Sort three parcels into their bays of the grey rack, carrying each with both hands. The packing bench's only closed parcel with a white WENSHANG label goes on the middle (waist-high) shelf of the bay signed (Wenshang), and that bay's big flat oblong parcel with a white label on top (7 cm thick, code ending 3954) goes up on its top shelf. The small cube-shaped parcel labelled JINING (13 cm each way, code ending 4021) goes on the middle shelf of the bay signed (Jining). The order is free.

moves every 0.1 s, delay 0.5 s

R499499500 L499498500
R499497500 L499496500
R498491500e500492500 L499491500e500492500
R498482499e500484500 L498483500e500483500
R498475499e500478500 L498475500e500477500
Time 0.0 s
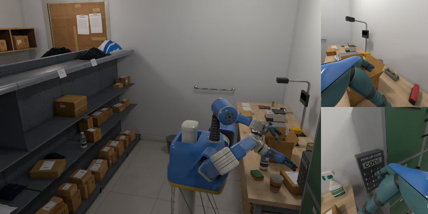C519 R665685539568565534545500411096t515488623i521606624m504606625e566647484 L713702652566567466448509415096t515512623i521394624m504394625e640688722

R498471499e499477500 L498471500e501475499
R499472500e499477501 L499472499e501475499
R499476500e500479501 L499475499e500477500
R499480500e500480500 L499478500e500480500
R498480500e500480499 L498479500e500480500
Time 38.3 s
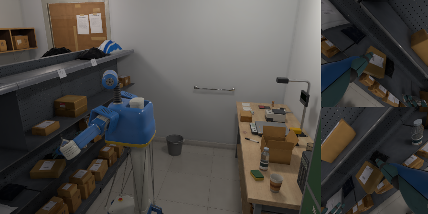C519 R311748744448529419444559558030t556604574i527644597m504654602e407728828 L300748703496530595576439522030t555396574i527357597m504346602e357691594

R500511496501501504500e509507485 L501511496501499504500
Re503503494
hold
hold
hold
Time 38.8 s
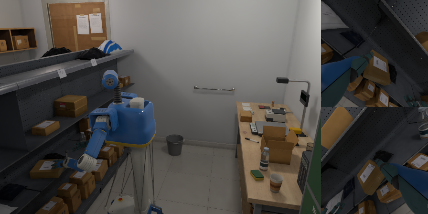C519 R312768735443522421433542561030t556604574i527644597m504654602e422744809 L301768693490522597589458519030t555396574i527357597m504346602e380715596

hold
hold
R501499502
L501499502
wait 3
B501500502
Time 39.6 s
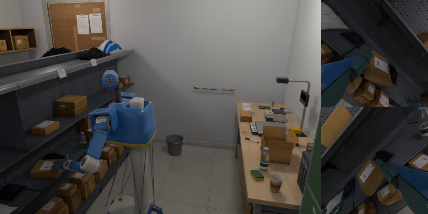C519 R312770734442521422432540561030t556604574i527644597m504654602e424746805 L301770693489521597590460519030t555396574i527357597m504346602e383719598

B504497513
B510492530
L500499501 B516488546
B520486555
B519487553
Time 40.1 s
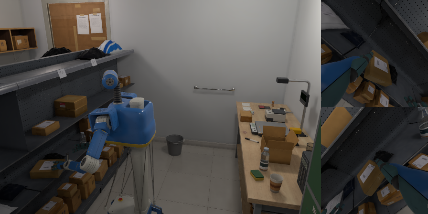C519 R312770735442521422432540561030t556604574i527644597m504654602e424746805 L301770693489521597590460519030t555396574i527357597m504346602e383719598

B515489543
B508494524
R503497498
hold
hold
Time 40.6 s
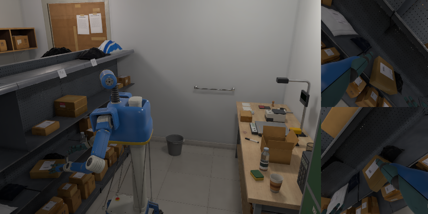C519 R304770725453521414424540551030t556604574i527644597m504654602e409746809 L299770682475521595586460531030t555396574i527357597m504346602e392719599

hold
hold
hold
hold
hold
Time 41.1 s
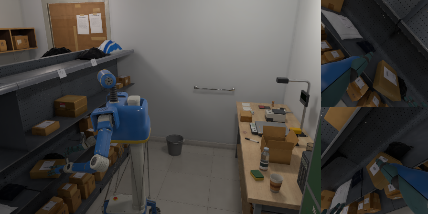C519 R302770720459521411421540546030t556604574i527644597m504654602e397746811 L299770677469521593584460537030t555396574i527357597m504346602e398719601

hold
hold
R498501505 L499500505
R495503510500499500500 L497503512500499500500
R490506517500498500500 L493506521500498500500
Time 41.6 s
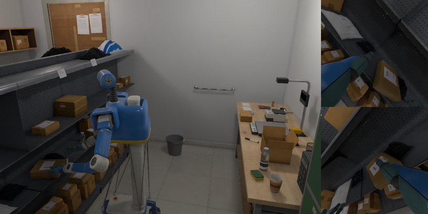C519 R301770720459521412421540547030t556604574i527644597m504654602e397746811 L299770677470521593584460537030t555396574i527357597m504346602e398719601

R485510524500497500500 L490510530500497500500
R480513531500496500500 L486514538500497500500
R478515535499496500500 L484515543499496500500
R477516536499496500500 L483516545499496500500
R477516535500496500500 L484516544500496500500
R477516531500497500500 L483516538500497500500e487525542
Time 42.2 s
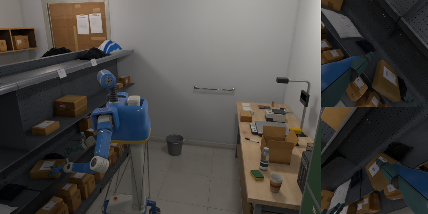C519 R299772723460521411421540546030t556604574i527644597m504654602e396745814 L297772681468521593583460538030t555396574i527357597m504346602e397723604

R476517525500497500500 L481517531500497500500e484518537
R476519515 L479518520
R475519507 L477520512
R475520501 L475520503500499500500
R475519498 L475519500
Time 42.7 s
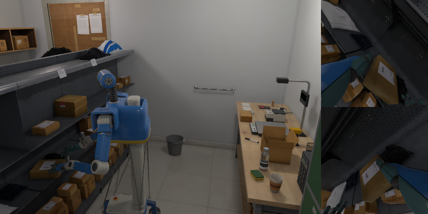C519 R288780740466521408418541539030t556604574i527644597m504654602e387738824 L289780702463521590581460543030t555396574i527357597m504346602e393741624

R477518497 L477518499
R481515497 L480515499
R487511498 L486511499
R492506499 L492506499
R497502500
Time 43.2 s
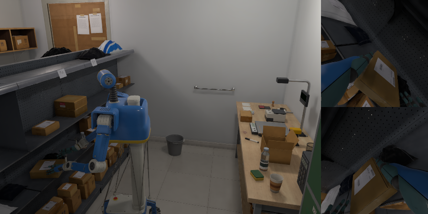C519 R275790748469520407416541537030t556604574i527644597m504654602e375736820 L277791712460520589580459545030t555396574i527357597m504346602e383747639

R500499500 L500499500
hold
hold
hold
hold
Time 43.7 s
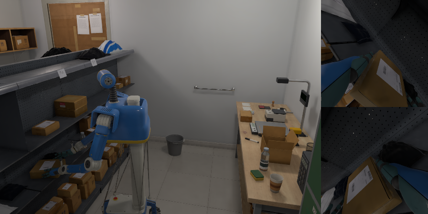C519 R266798747469521407416541537030t556604574i527644597m504653602e367737811 L268798712460520589580459545030t555396574i527357597m504346602e374747645

hold
R501499499 L501499499
hold
hold
R500498500
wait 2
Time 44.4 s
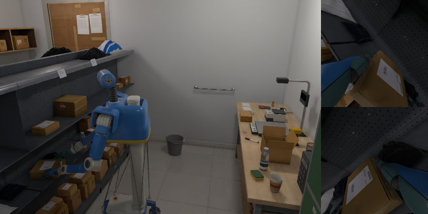C519 R266798747469521407417541537030t556604574i527644597m504653602e366737811 L268798712460521589579459545030t555396574i527357597m504346602e374747645

R501498498 L500498502
R502498496500500501500 L500498505
R502498493 L500498509
R502499492 L500498512499501500500
R502499490 L500498513
R503499489500501500500 L500498513
R502498488i500501499 L500499512
R502498488i500501499 L500498511m500499498
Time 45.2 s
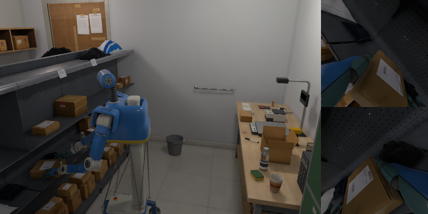C519 R266798746469521407416540537030t556604574i527644597m504653602e366737810 L267798713460521589579459545030t555396574i527357597m504346602e374747646

R502497488 L501497511
R502495488i500498502m500496505 L501496511m500501501
R502491490i500497504m500495506 L501491509m500504504
R503486491i500496505m500493508 L502486508m500504505
R508480492i501495506 L508480508i501507509m501505506
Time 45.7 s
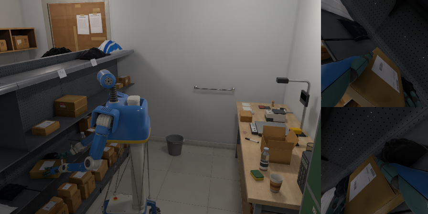C519 R266798742467521408417540539032t556604574i527646594m505656599e368739807 L267798719460522589580460545031t555396574i527355595m504345600e373748650

R516475492i502494507 L515475508i502508510
R527474492i502493507m503493508 L526474507m502506507e513499480
R535476492499497502500i502491510m503493509 L534475507501505502500i503508510m502506508e519499479
R542480490499498502500i502490511m504492509 L541479506i503509511m502507508e525499479
R546482489498498502500i502489512m504492509 L544482505502506502500i503510511m502507509
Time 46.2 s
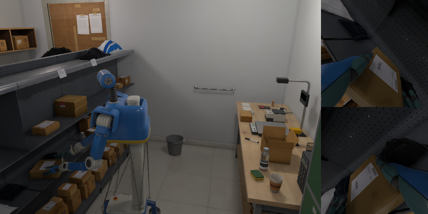C519 R266797740466522409418540541034t556604574i526648591m502658596e369740808 L267797720459523588578459547034t555396574i525352591m503342596e374748652

R548484488498498502500m504490511 L546485505502507502500i503511512m502508510
R548485487498498502500i502489512m504491510e540505504 L546486505502507502500i503512512m502508510
R549486486498499502500e541504501 L547486505502507502500m502510511
R547487486497498502500i502489512m504491510 L545486505503507502500i504511512m502510511
R543487486497498502500i502491510m504490511 L542487506503508501500m502510511
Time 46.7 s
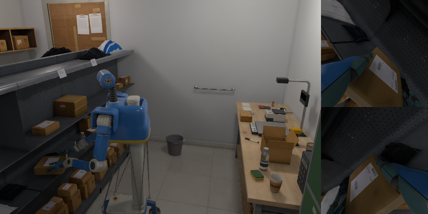C519 R277789740464523409419540542033t556604574i526647592m502657597e381741816 L277788720459524588578459547034t555396574i525352592m503343597e385749643

R538488486i502491510 L537488507i504511511m502511511
R528490487m503489512 L527490507502507502500i503512512
R518492488498496502500i502490511 L518491508
R509493489i502489512m503488513 L510493510i503512512m501511511
Ri501488512
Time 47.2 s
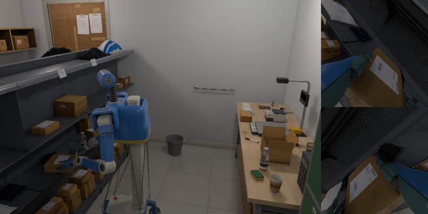C519 R302783738459523412421540547031t556604574i527645594m504655600e406744817 L301783718462524589580460544031t555396574i526355594m504345600e404747636

Ri501488513 Lm500511511
R501495490497494502500i501487513
Rm503489511 Li502512512
hold
Li502513512 B496500500
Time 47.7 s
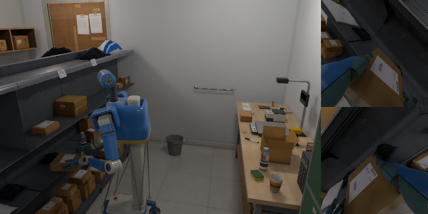C519 R314781737456524413423540550032t556604574i527646594m504655600e420743814 L313781717464524590581460543030t555396574i527356596m505346601e414745633

Ri501487512m503488511 B483500500
R503494488 Li502513513m500511512 B468500500
B460500500
B464500500
Ri501488512 Lm500510510 B477500500
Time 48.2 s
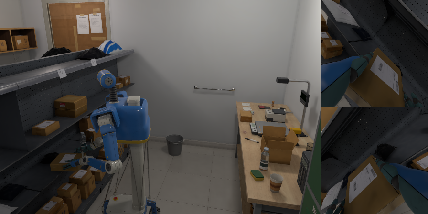C519 R314781738456523413423540550030t556604574i527644596m504654601e420743814 L313781717464524590581460543030t555396574i527356596m505346601e414745633

Li503513512m500510511 B488501497
Rm503489511 Li503514513 B486506487
Li503513512m501510510 B473513473
Li503514513m501512511 B460519462
Lm501512511 B451523454
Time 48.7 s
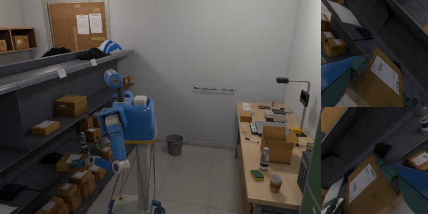C519 R330780737456523413423539550029t556604574i527643597m504653602e435743813 L329780716464524590581460543031t555396574i526356596m504346602e429745633

Lm501510509 B449524452
Ri500487512 Lm501509508 B454521457
Li504511510m501509507 B464516466
Li504510509 B476510477
Ri500487513m502488512 Lm501508506
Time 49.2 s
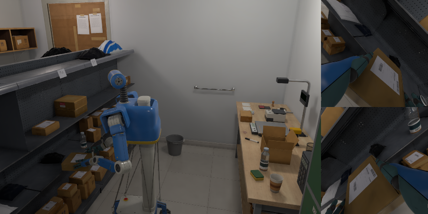C519 R340782740450524416427541555030t556604574i527644596m505654601e453743808 L338782719470525592583459538029t555396574i526357598m504347603e435745628

Lm501508505
Li503511510m501509507
hold
Ri501487512 Lm500509508
Rm504489511 Li503512512m500508508
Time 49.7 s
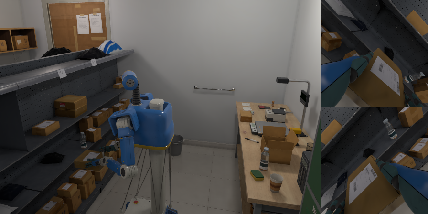C519 R367781739439524425435539565030t556604574i527644596m504654602e486744793 L361781719483524596588460526029t555396574i527357598m504348603e443745617

Lm500509509
Rm504489510 Lm501508509
Li502513513m500509510
Li502514514m500510511
hold
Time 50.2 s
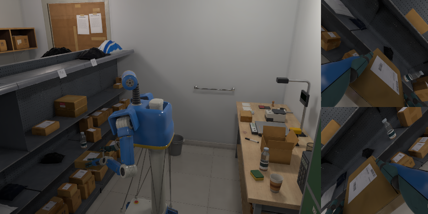C519 R366781741439524424435540565030t556604574i526644597m503653602e486743793 L361781720484524596588460525030t555396574i527356596m505347600e442745618

R498490489m505490509 L504490510i502515515
R496484489i501488511 L501484511m500511511
R491473490 L497473512i502515514m501511511
R487461490 L494462513m501511512
R484450491i501488511m505491509 L490451514
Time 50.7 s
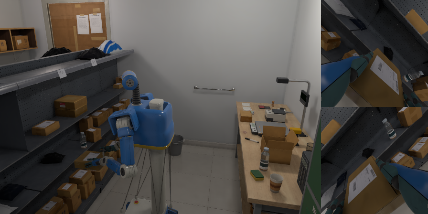C519 R366781740439524424435540565029t556604574i526643598m504652603e486743793 L361781720484524596588460525031t555396574i527355595m505346599e442745617

R482443492e463488534 L488444515m501511512e454492487
R480439493m504489511e458485536 L486439515m501510510e449490489
R480438493m504489511e456484533 L486438515i503514513e448489493
R480438492e456483528 L486438515e448488497
R481437492e454482525 L487437515e447487500
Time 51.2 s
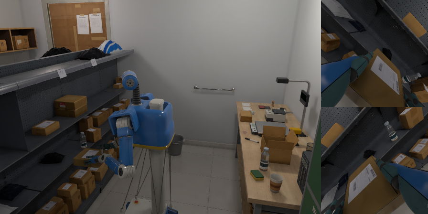C519 R364775741439524425435540565029t556604574i527643597m504653602e482742797 L359775720483524596588460525030t555396574i527356596m504347601e438744615

R481437492e453480523 L487438514e447485503
R482438492e453478520 L487439514503506501500e447483506
R481437493m503489512e452475518 L487437514m501509510e446480508
R482438493i500486513e453473516 L488438514e448478510
R485437492e455471513 L491438514e450476512
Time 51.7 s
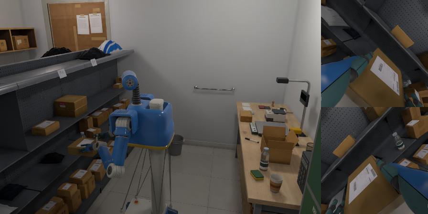C519 R355749743439524425436540565030t556604574i527644596m505654601e466737811 L349749722483524596588460526030t555396574i527357597m504347602e419741612

R489437491e458470511 L495438513m500511511e454474513
R494436490m503487512e460469509 L499436511m500512512e456472514
R498436489e462468507 L503436510e459470515
R500436488498492502500i501486513e465466504 L506436510m500511511e461468517
R501434488i501486513m503489511e465465502 L507435510i503515513e463465518
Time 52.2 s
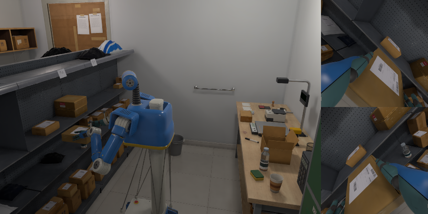C519 R344717745438523425436540565030t556604574i527644596m505654601e444727819 L338717725482524595588460526030t555396574i527356597m505346602e395733616

R502435487e467464500 L508436510e466464519
R503436487e469463498 L508437510m500511510e469463521
R503435488e470462496 L508436510e471460522
R503436488i500486514e472463494 L508437510m500510509e475459522
R502436488e474462491 L508436509e478458522
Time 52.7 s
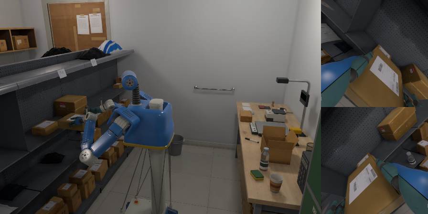C519 R340687746438523425436540565030t556604574i527644596m505653602e425711823 L334687726482524595588460527030t555396574i527356597m505346602e373719624

R502436488i500485515e477461490 L508436509e482457521
R503437488 L508438509m500511511
R503436488i501485514 L508437509i502516514
R503438488i501486514 L508438509
R503436488m503487512 L507437510i502516515
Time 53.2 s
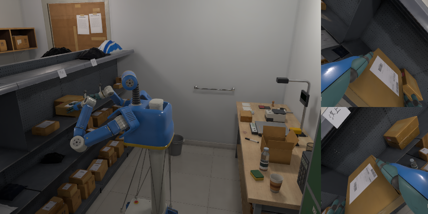C519 R340657746439523425436540565030t556604574i527644596m505654601e409690823 L334657726482524595588460527030t555396574i527356596m505346601e357697633

R503438488i501485514 L507438510i502517515m500512512e501449506
R502437488i501486514 L508438509e504450505
R502438487m502486513 L508438508e506454512
R503437486i501486513 L508438509i502517516e508457516
R503438487 L508438510e513453510
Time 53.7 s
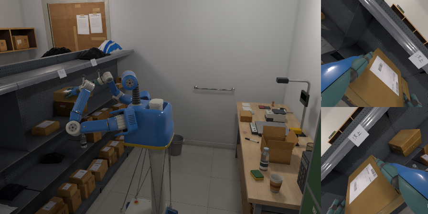C519 R340630746439523424436541565031t556604574i527644596m505654601e400667818 L334629726482524595587460527030t555396574i527356596m504346601e350672643

R502438488 L508438510e515455511
R502442487i500484514m503486513 L508442510e515461516
R503448487m503486513 L508448510
R502460487i500484514m503486514 L508460511
R501472487m503485514 L508473511
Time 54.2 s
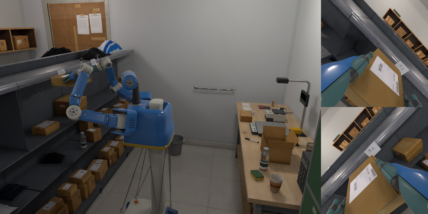C519 R341596746439523424436541565030t556604574i527645596m504654601e397644809 L334596726482524595587459527030t555396574i527356596m504346601e353645647

R501485487i501484514m503486513 L507486511
Rm503487513 L506493511
R500496486
R501497486m503487512 Lm500512512
Rm503487512
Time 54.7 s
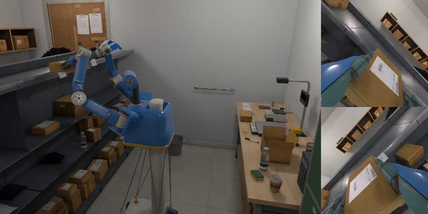C519 R341572746439523424436541565029t556604574i526643597m504653602e400624798 L335572726482524596587459526030t555396574i527356597m504347602e362623652

Li502517515 B502500500
B508500500
B520500500
B533500499
Rm503488511 B544500499
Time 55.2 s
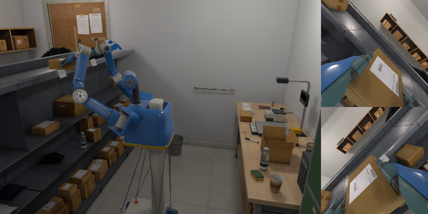C519 R341567746439523425436541565029t556604574i526643597m504653603e401621796 L334567726482523595588460527030t555396574i527356597m504346602e363621653

B553500499
B560499499
B564499499
B566499499
B566500499
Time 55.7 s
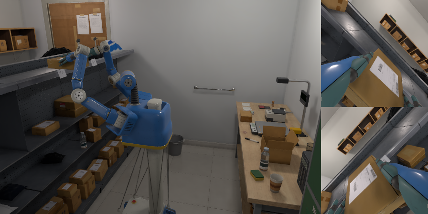C519 R338566747438523425435540565029t556604574i526643597m504653603e394621799 L332566727481523596588460527030t555396574i527357597m504347602e356621655

Li502517514 B562500499
B555500499
Rm504489511 Lm500511511 B547500499
Ri502485514 B537500499
B525500499
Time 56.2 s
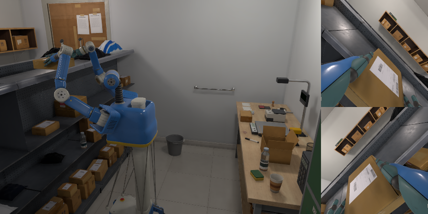C519 R303567757438523425436541565029t556604574i526643597m504653602e364621807 L296567737482523596588459526030t555396574i527357597m504347602e326621664

B513499500
hold
Rm502488512
Ri500484515 Li502517515
Rm502487512
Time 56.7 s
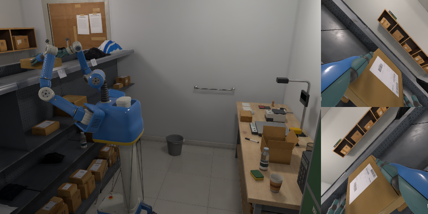C519 R275568765438523425436541565029t556604574i527643597m505653602e338621815 L268568745483524596587459526030t555396574i527357597m504347602e299621671

hold
hold
Li503517515
hold
Rm502488512
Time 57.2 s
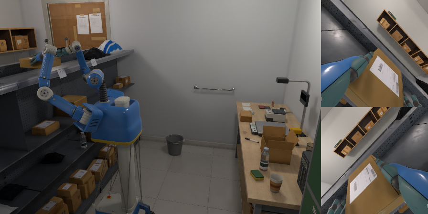C519 R275567766438522425436540565030t556604574i527644596m505654601e335621816 L268566746483523596588460526029t555396574i527357597m504347602e296621672

hold
R501497487 L507498511
R495499488 L501499512502507501500
R489501489 L495501513
R481505490499491502500m502487512 L489505514502506501500
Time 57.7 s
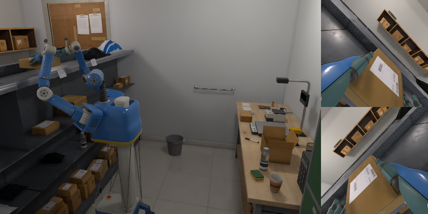C519 R273567766438523425436541565030t556604574i527644597m505653602e335621816 L267567746483523596588459526030t555396574i527357597m504347602e296621673

R477509491 L486509514
R477514491499491502500 L485514515502506501500m500511510
R481516490 L487517515i503516515
R487518489 L494518514
R494517488 L501517512
